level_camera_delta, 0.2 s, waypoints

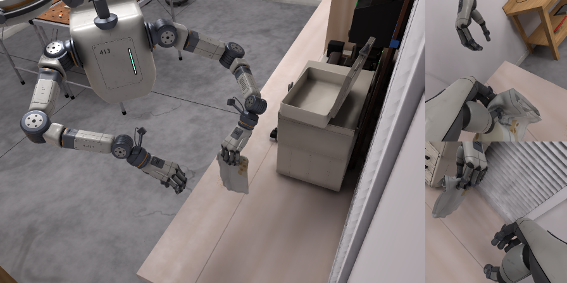R -210 909 754, 13 99 -4, 97 -14 -18, 36, tips 15 21 125, 21 72 125, 4 72 125, -13 73 122, -28 75 109. L -12 944 889, -6 100 -5, 72 8 69, 0, tips 18 -48 121, 22 -62 126, 4 -57 124, -13 -54 122, -27 -56 109. Camera 1207, -6 69 72, 100 9 0

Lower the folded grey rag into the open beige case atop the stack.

R500500500500499499499t500500500i500500500m500500500r500500500l500500500 L517409491500501500500t501478488i498521492m501505497r500499500l500500500
